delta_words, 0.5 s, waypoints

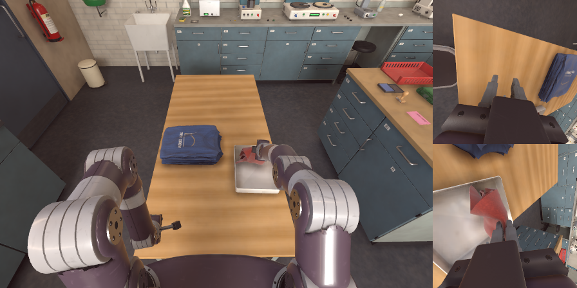R 213 776 659, 3 73 68, 11 -68 72, 9. L -235 823 297, -8 88 47, 1 -47 88, 31. Base. Head 0 48. Camera 1758, 0 74 67, 100 0 0

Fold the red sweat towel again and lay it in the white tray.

R right 18 up 6 cw 7 tipleft 5 close 4 L right 0 B500500500
